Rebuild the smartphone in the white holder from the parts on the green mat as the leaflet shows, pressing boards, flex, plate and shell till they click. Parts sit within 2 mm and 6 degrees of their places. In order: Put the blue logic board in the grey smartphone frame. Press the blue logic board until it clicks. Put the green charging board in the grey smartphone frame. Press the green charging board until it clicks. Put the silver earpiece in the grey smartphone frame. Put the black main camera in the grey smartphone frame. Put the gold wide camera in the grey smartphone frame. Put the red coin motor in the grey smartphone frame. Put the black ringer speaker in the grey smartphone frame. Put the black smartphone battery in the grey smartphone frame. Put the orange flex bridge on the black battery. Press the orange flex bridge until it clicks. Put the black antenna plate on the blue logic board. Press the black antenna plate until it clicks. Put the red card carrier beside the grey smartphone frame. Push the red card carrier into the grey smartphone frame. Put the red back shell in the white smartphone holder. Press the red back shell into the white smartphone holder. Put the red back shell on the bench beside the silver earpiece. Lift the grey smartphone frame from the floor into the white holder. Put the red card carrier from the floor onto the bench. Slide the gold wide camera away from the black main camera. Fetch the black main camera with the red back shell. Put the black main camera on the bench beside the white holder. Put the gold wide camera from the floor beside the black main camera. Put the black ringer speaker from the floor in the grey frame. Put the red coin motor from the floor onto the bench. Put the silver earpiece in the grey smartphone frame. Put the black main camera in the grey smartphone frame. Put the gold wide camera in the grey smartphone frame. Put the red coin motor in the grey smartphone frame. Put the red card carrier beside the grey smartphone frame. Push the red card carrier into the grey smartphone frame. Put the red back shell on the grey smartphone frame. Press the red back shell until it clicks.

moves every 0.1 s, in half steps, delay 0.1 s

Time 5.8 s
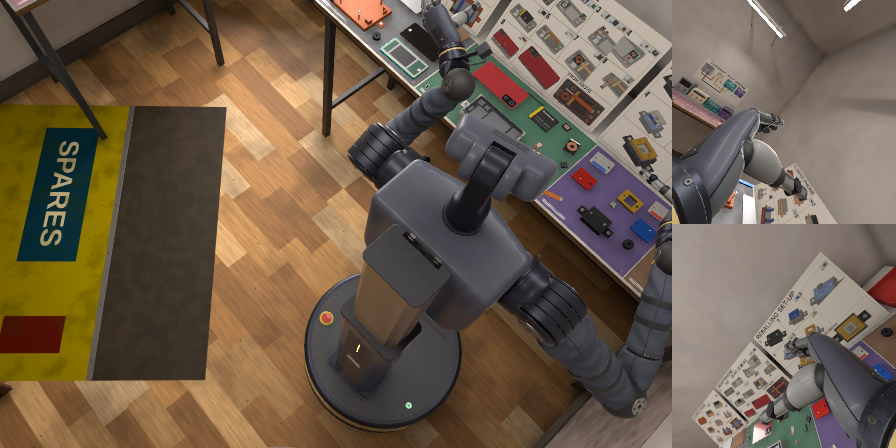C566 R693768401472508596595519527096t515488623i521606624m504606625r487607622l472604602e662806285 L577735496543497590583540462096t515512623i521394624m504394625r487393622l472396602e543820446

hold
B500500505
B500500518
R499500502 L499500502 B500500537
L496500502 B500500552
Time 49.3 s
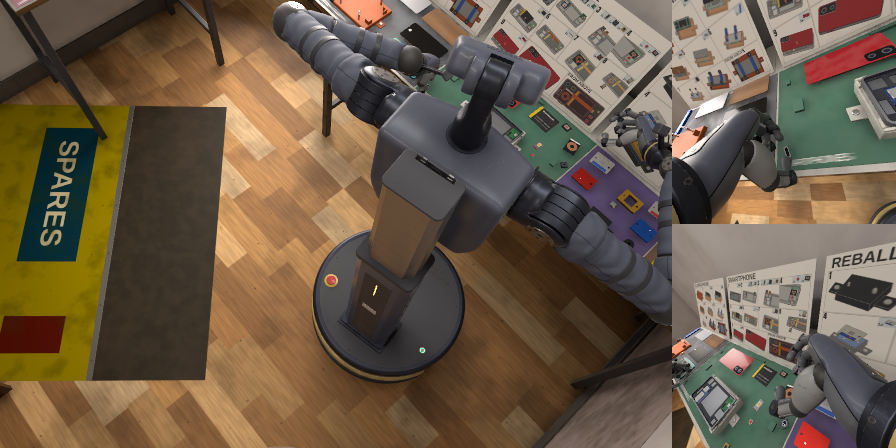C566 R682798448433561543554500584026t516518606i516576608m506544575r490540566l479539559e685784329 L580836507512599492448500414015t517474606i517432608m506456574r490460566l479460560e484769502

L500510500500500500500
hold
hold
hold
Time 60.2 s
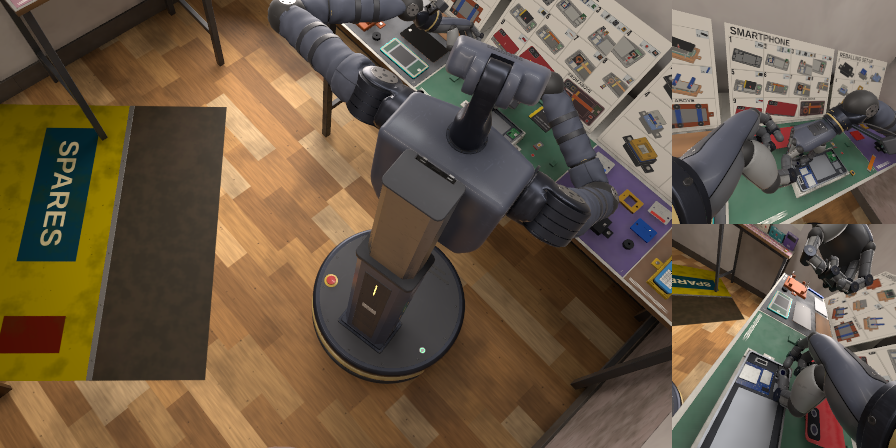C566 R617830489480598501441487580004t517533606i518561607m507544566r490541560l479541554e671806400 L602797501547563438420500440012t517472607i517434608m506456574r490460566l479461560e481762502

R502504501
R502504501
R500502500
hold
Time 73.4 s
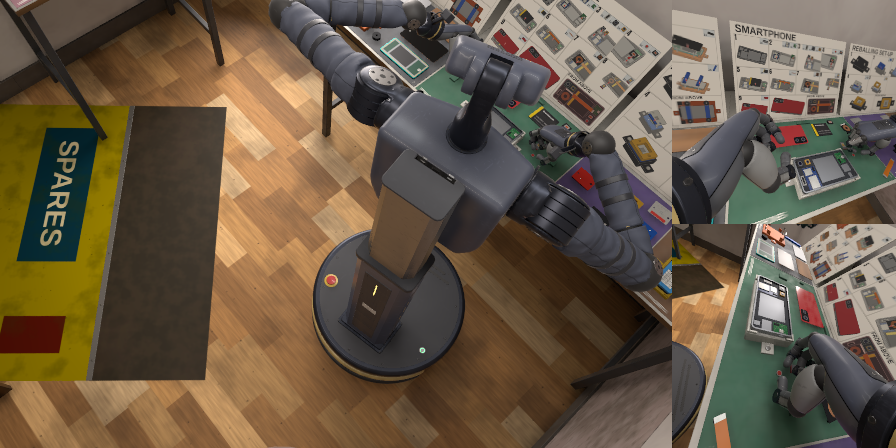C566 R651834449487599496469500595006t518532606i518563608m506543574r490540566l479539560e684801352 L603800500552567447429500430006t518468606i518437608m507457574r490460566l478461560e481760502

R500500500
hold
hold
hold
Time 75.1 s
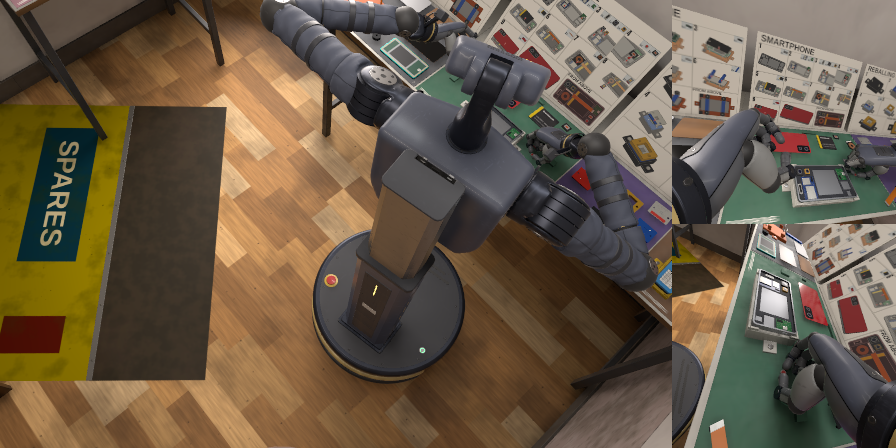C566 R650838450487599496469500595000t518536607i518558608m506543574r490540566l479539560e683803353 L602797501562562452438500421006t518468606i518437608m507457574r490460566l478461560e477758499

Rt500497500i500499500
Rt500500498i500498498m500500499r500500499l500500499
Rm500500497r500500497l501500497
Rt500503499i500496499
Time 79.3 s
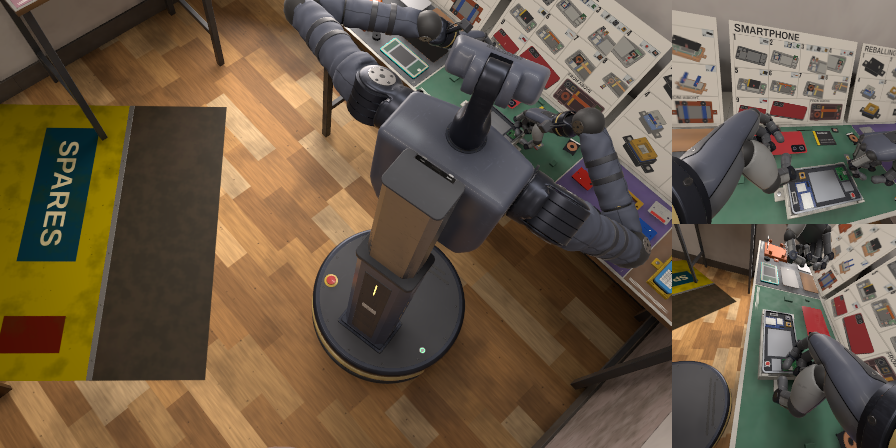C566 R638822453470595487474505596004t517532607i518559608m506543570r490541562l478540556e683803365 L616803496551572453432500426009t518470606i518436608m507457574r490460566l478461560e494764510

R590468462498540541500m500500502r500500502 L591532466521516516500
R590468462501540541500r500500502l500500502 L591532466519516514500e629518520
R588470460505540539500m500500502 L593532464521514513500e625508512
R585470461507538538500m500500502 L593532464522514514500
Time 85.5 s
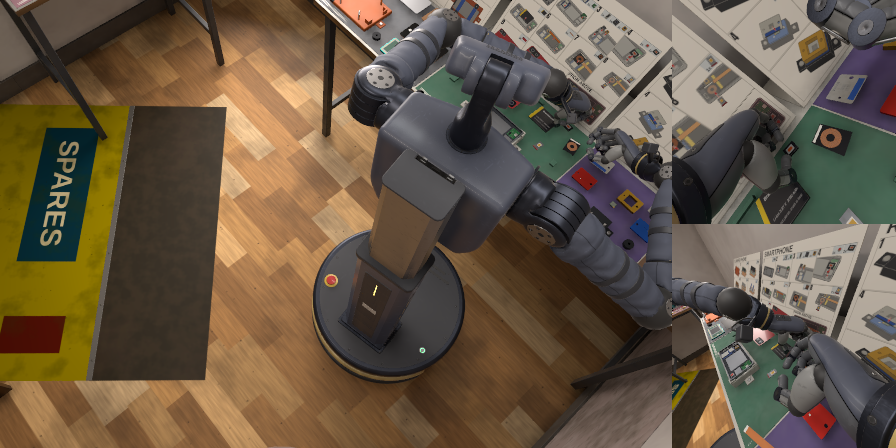C566 R672807438425563522528500596002t517534606i518560608m506543574r490540566l479539559e681791328 L679835474508600496403507477013t517473606i518433608m506457574r490460566l478460559e578772501

L513504503
L506500505500498500500
hold
L496502499
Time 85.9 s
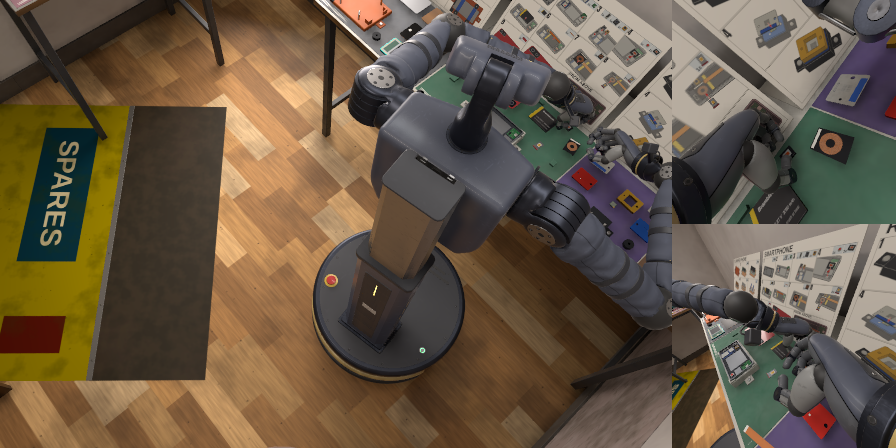C566 R672807438425563522528500596002t517534606i518560608m506543574r490540566l479539559e681791328 L681836474508600496403507477012t517473606i518433608m506457574r490460566l478460559e580773500

L491504495i499500499
L492506493
L495508496
L498506499
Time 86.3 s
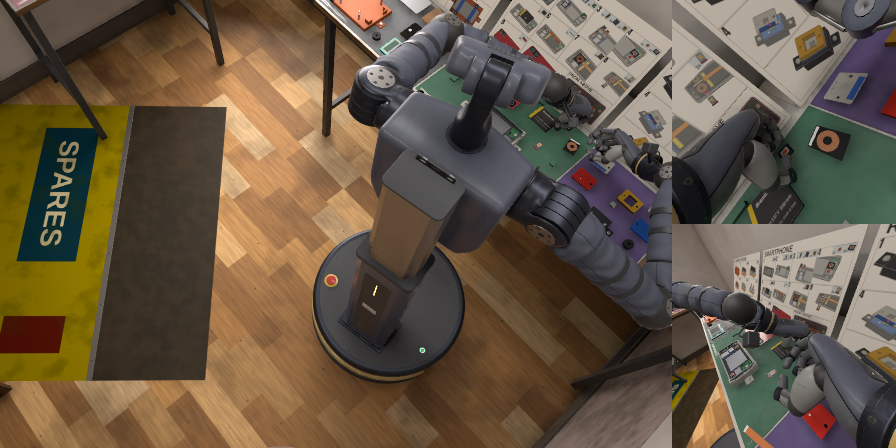C566 R672807438425563522528500596002t517534606i518560608m506543574r490540566l479539559e681791328 L680837473508600496403507476012t517473606i517433607m506457574r490460566l478460559e579773500

hold
hold
hold
Lt500495500i500504500
hold
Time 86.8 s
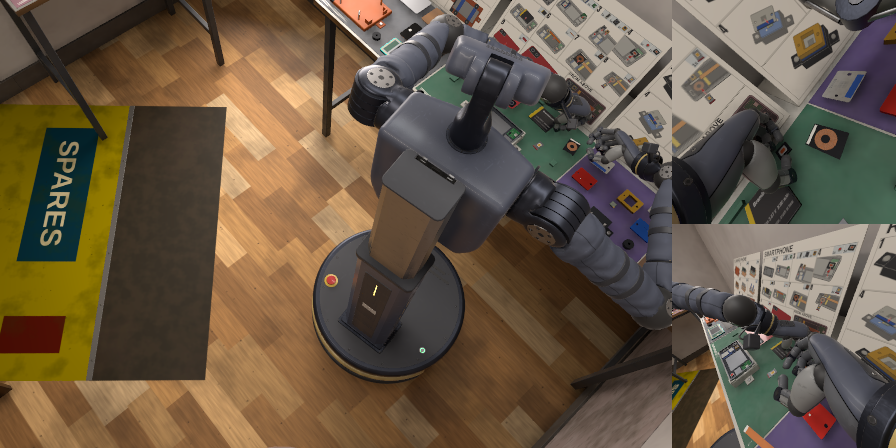C566 R672807438425563522528500596002t517534606i518560608m506543574r490540566l479539559e681791328 L680838473508600496403507476012t517472606i517433607m506457574r490460566l478460559e579774500

Li500504500
Li500505500
Lt500499500
Lt500501500i500500501
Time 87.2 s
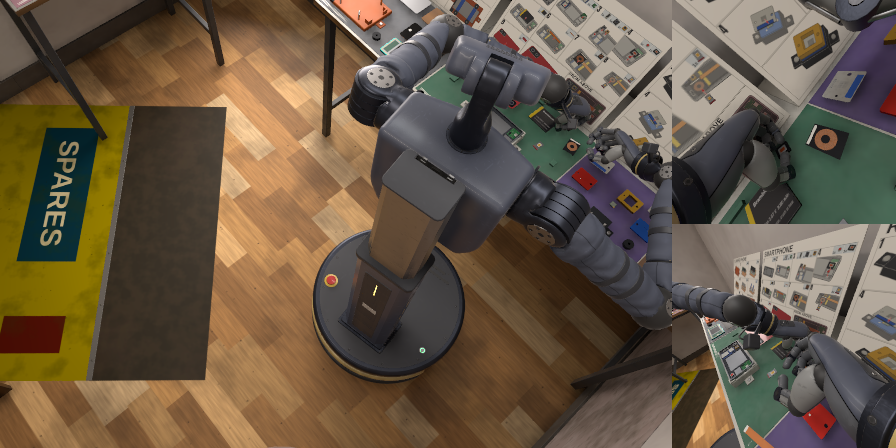C566 R672807438425563522528500596002t517534606i518560608m506543574r490540566l479539559e681791328 L680838473508600496403507476005t517468607i518438608m506457574r490460566l478460559e579774500

Lt500500499i500501499m500500499r500500499
Li500502498m500500497r500500497l501500498
Lt501497499i501504498
Lm500500497r500500497l501500497
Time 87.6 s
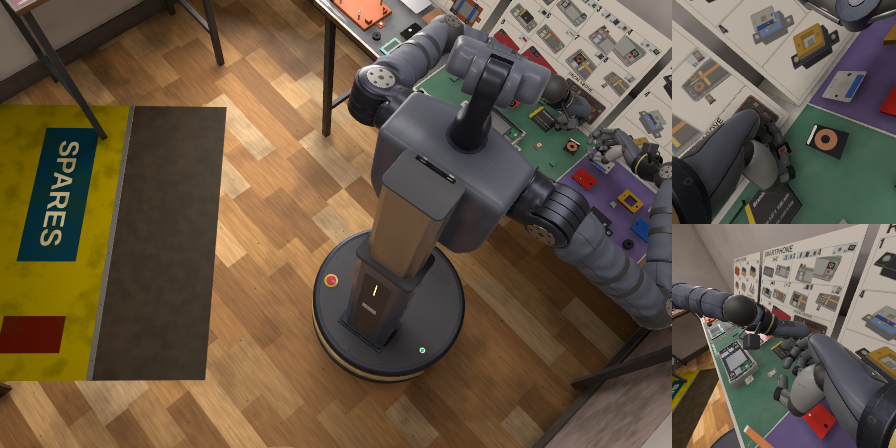C566 R672807438425563522528500596002t517534606i518560608m506543574r490540566l479539559e681791328 L680838473508600496403507476006t517469606i518439607m506457572r490460564l479460558e579774500

Lm500500497r500500497
Lt500497499i500503499m500500497r500500497l500500498
Lm500500497r500499498l500499498
L500494500m500499498r500499498
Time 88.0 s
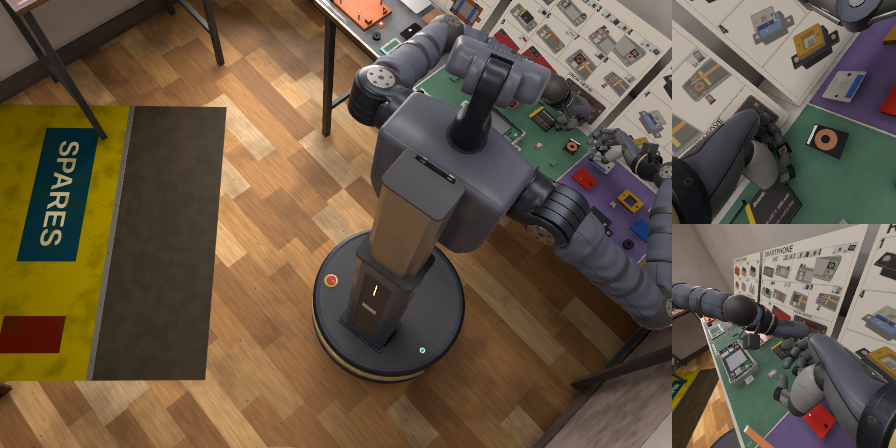C566 R672807438425563522528500596002t517534606i518560608m506543574r490540566l479539559e681791328 L680838473508600496403507476005t518468606i518439608m506457568r490460561l479460555e579774500

L500480500
L500458500e501470508
L500434500e501456511
L483424495500494503500e490454518
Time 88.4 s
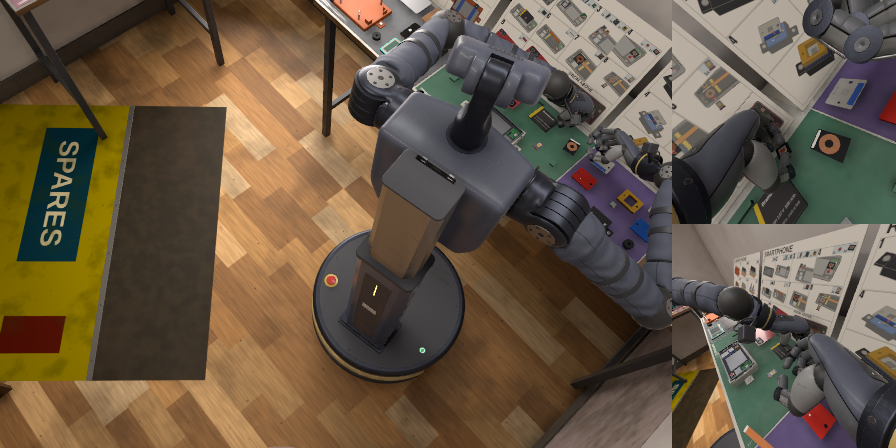C566 R672807438425563522528500596002t517534606i518560608m506543574r490540566l479539559e681791328 L680832473508600497403507476006t518468607i518439608m506456567r490459560l479459554e579771501

L452430485499486504500e475460526
L425450476498482506500e464472529
L409472473498480506500e459486528
L400490471498480506500e459494525
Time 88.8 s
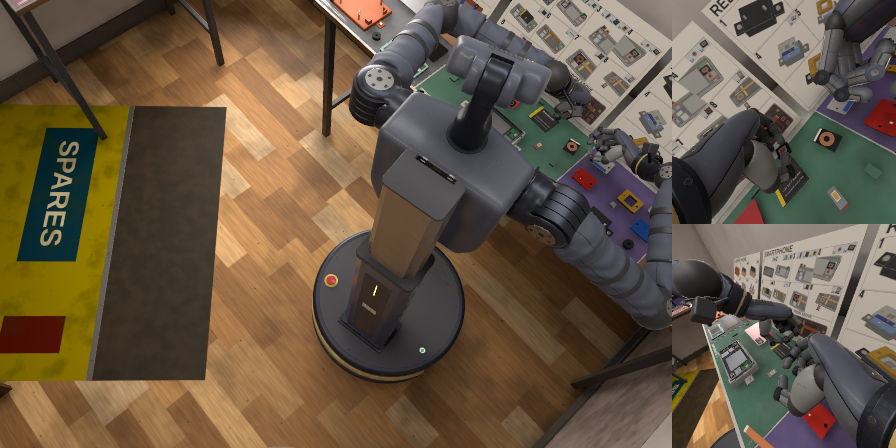C566 R672807438425563522528500596002t517534606i518560608m506543574r490540566l479539559e681791328 L669819470506600496406504467006t518468607i518439608m506456567r490459560l479459554e575763505

L399500470498480506500e458500524
L399504470498482506500e463504518
L397508468496482507500e466508515
L403520471496480507500e472518510
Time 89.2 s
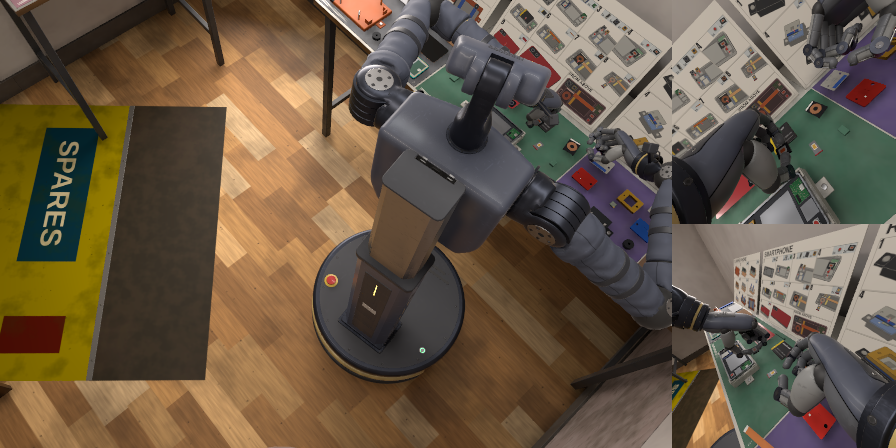C566 R672807438425563522528500596002t517534606i518560608m506543574r490540566l479539559e681791328 L647818463504600495411501454006t518468607i518439608m506456567r490459560l479459554e566763510

L418538475498480506500e479528506
L441550482496486505500
L471552490497492503500
L491540498
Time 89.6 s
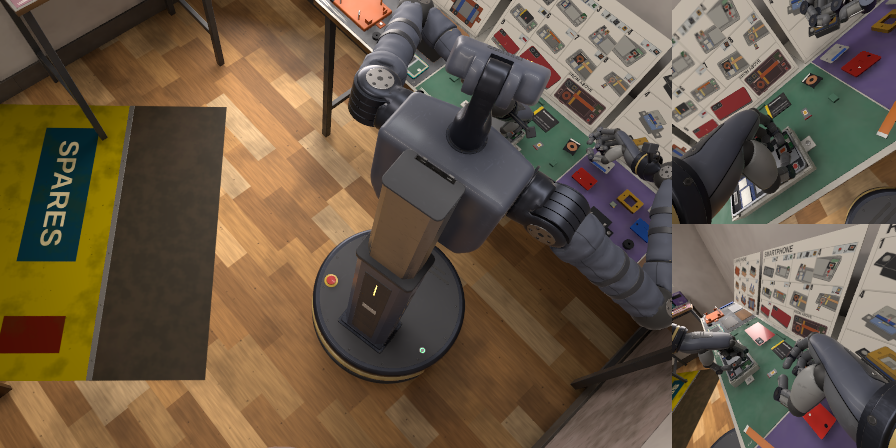C566 R672807438425563522528500596002t517534606i518560608m506543574r490540566l479539559e681791328 L632826459501600493418497443006t518468607i518439608m506456567r490459560l479459554e561768512

L500518500
hold
hold
hold
L500504500
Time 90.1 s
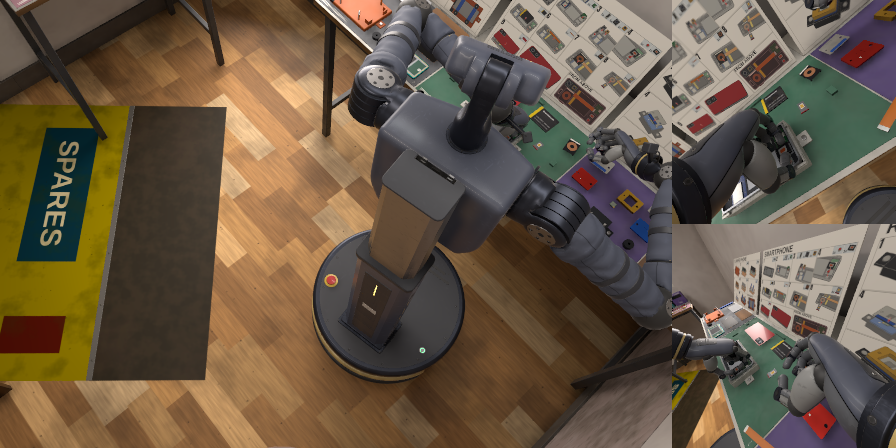C566 R672807438425563522528500596002t517534606i518560608m506543574r490540566l479539559e681791328 L631830459501600493418497443006t518468607i518439608m506456567r490459560l479459554e560771511

L501506498
hold
hold
hold
Lt500499499i500501500
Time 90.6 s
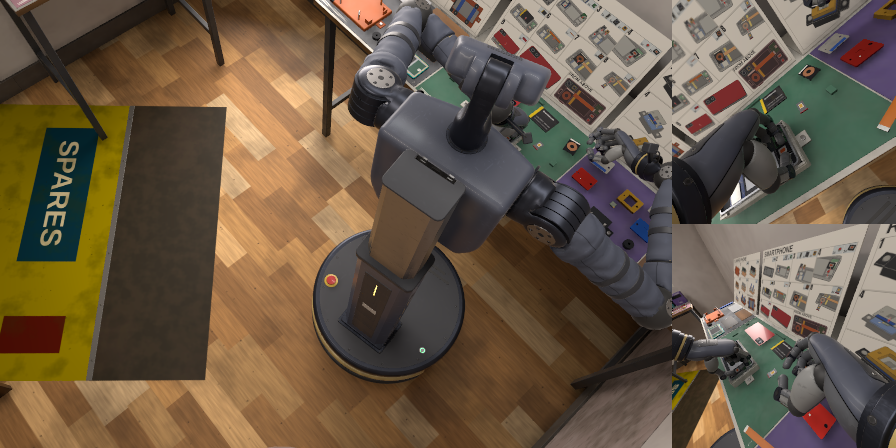C566 R672807438425563522528500596002t517534606i518560608m506543574r490540566l479539559e681791328 L632831459501600493418497443006t518468607i518439608m506456567r490459560l479459554e560772511

Lt499500500i500501500
Lt500502500i500498500
Lt500503500i500497500
Lm500500501r500500501l500500501
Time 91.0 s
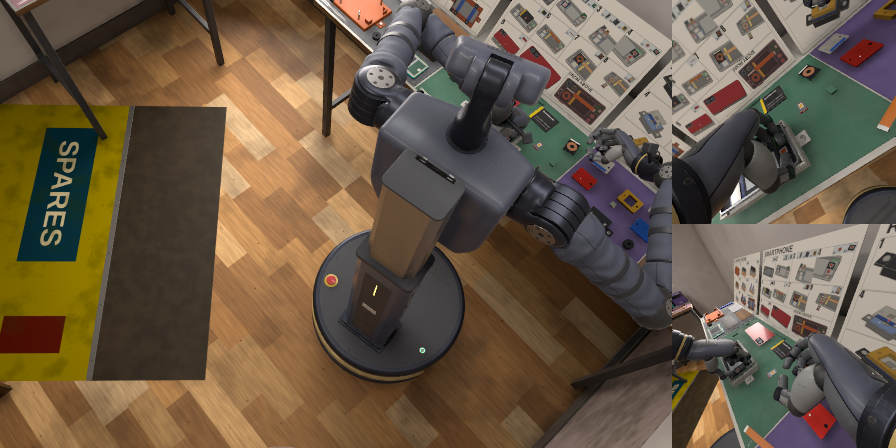C566 R672807438425563522528500596002t517534606i518560608m506543574r490540566l479539559e681791328 L632831458501600493418497443007t517469607i518438608m506456567r490459560l479459554e560772511

Li499498500m500501504r500500502l500501502
Lm500500505r500502503l500501504
Li500499500m500500505r500501503l500501504
Lm500500502
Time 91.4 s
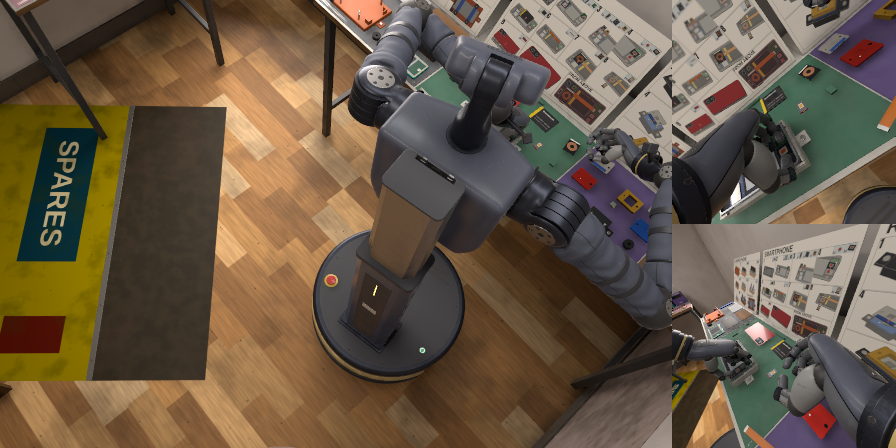C566 R672807438425563522528500596002t517534606i518560608m506543574r490540566l479539559e681791328 L632831458501600493418497443010t517471607i517436608m506456571r491460562l478460557e560772511

Lm500500502r500500502
Lm500500502l501500501
L506492505t499508500i499492500r500500502
L518478513498500499500t498515503i497484504
L537472527497498497500t497513506i498484506r499499501
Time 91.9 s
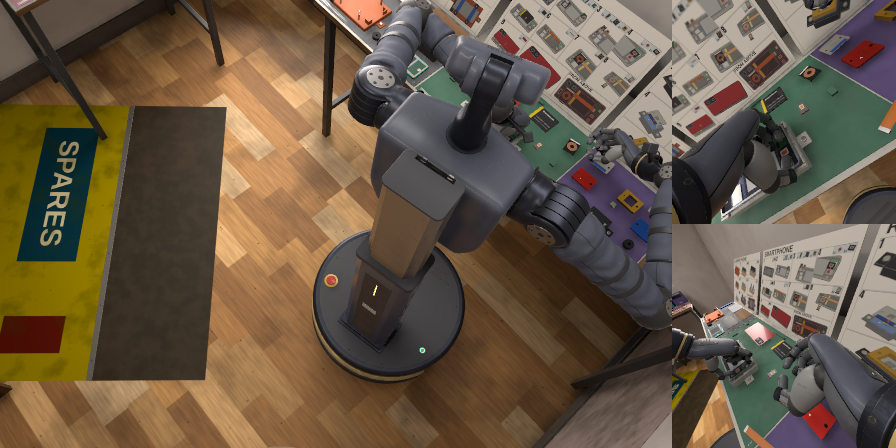C566 R672807438425563522528500596002t517534606i518560608m506543574r490540566l479539559e681791328 L633829459501600493418497443017t517476607i517431608m506457574r491461565l479461559e560772511

L559480544497496497500t498510505e506480502
L574490555497496495500e511484499
L580496557495496493500t499503501e514492496
L577504557495496493500t500501500e518500492
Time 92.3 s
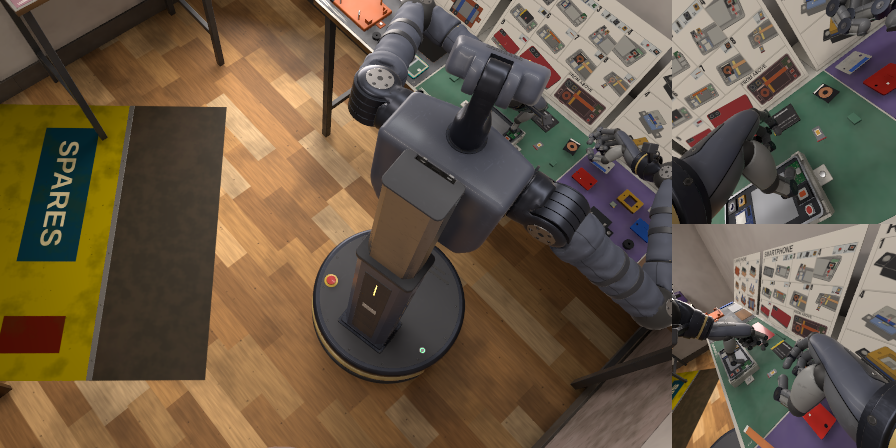C566 R672807438425563522528500596002t517534606i518560608m506543574r490540566l479539559e681791328 L646826469504599490419497441036t514488612i515417614m506457574r490460566l479461560e562768511

L576512556498496493500t501500500
L561524546498498493500
L540536530
L521532516498498496500
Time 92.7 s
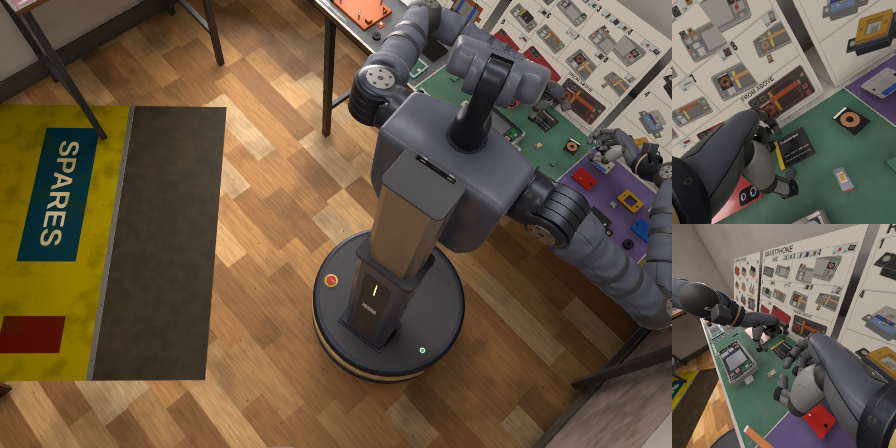C566 R672807438425563522528500596002t517534606i518560608m506543574r490540566l479539559e681791328 L661829479508599488421499439037t515489612i515417614m506456574r490460566l479461560e566769509

L506518505
hold
hold
L500500500
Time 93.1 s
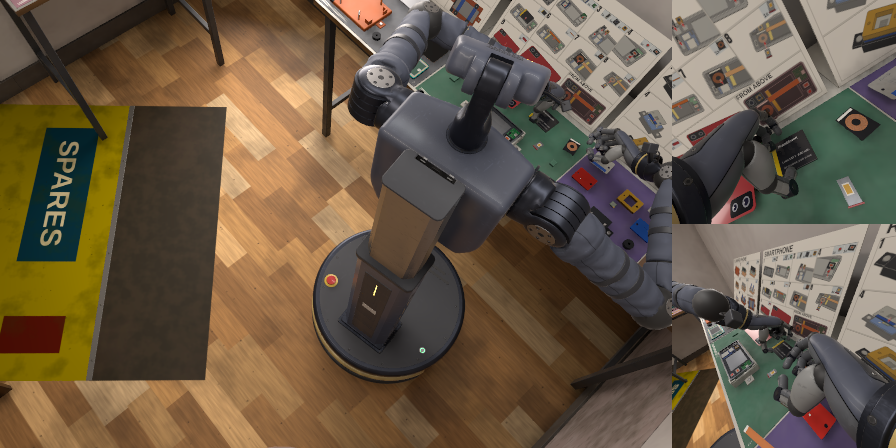C566 R672807438425563522528500596002t517534606i518560608m506543574r490540566l479539559e681791328 L662833480509599487421499439037t515489612i515417614m506456574r490460566l479461560e567772508

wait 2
L502508494
L505518491501500498500
L507522492
L503518497
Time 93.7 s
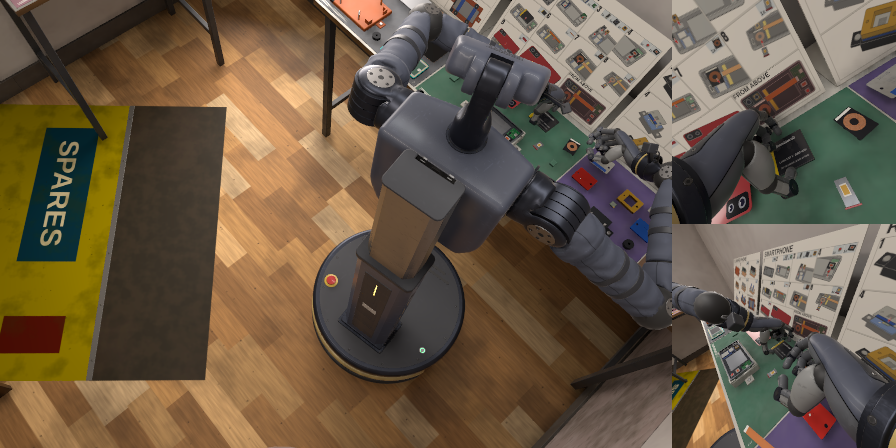C566 R672807438425563522528500596002t517534606i518560608m506543574r490540566l479539559e681791328 L663835480510599488421500438037t515489612i515417614m506456574r490460566l479461560e567774507

hold
hold
hold
L500504500t500497496i500504494
L500506500t500495495i500505494
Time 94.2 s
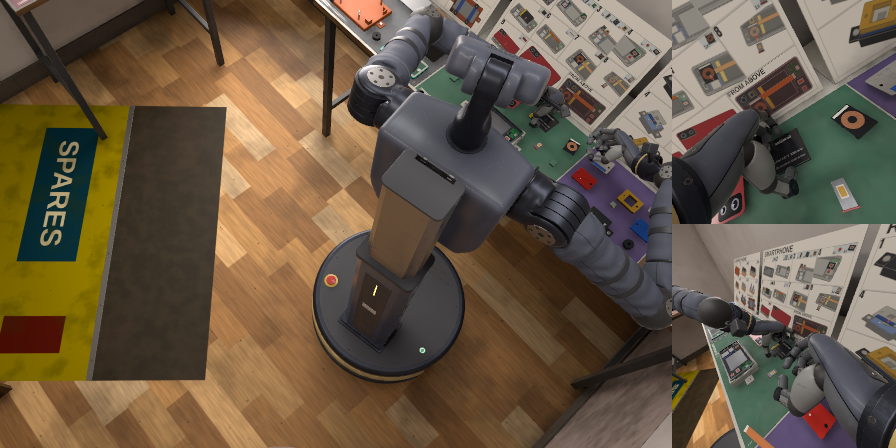C566 R672807438425563522528500596002t517534606i518560608m506543574r490540566l479539559e681791328 L663837479510599488421500439036t516488612i515417614m506456574r490460566l479461560e568775507

Li500504495
L500502500t500500501i500501500
L500502500t500497502i501506500m500500498r500500499l500500499
Lm500500497r500500497l500500497
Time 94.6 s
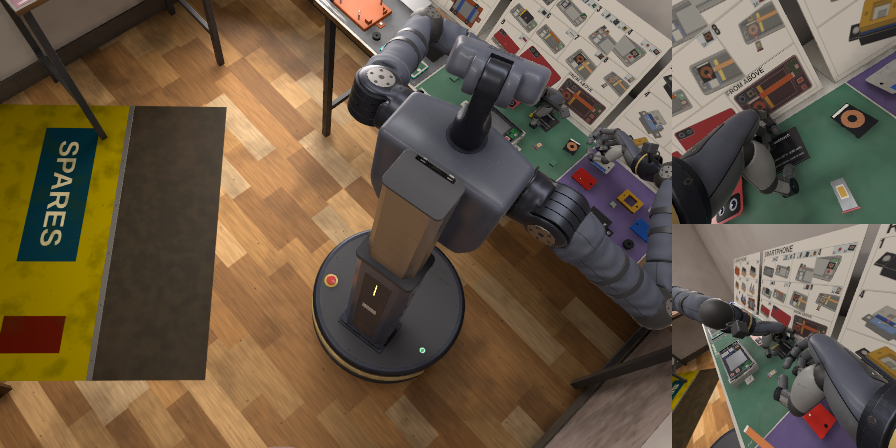C566 R672807438425563522528500596002t517534606i518560608m506543574r490540566l479539559e681791328 L663837479510599488421500439032t516485609i515420609m506456574r490460566l479461559e568775507

Lt500496499i501506498m500500497
Lm500500497r500500497
Lr500499498l500500498
Lm500500498
